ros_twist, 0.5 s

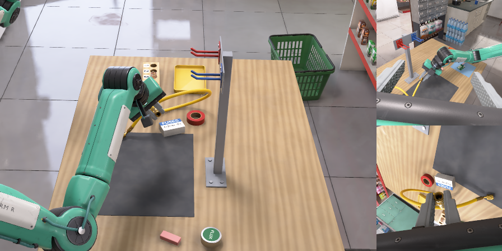R 594 193 176, 42 44 -79, -79 -26 -56, 15. L 383 406 558, 46 -83 -31, -88 -46 -9, 110. Camera 522 -980 1062, 11 78 -62, 99 -11 3

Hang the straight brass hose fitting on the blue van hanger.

right_twist: {linear: {x: -0.021, y: 0.012, z: 0.207}, angular: {x: -0.21, y: -0.54, z: 0.43}}
right_gripper: {position: 0.000}
left_twist: {linear: {x: 0.000, y: 0.000, z: 0.000}, angular: {x: 0.00, y: 0.00, z: 0.00}}
left_gripper: {position: 0.110}
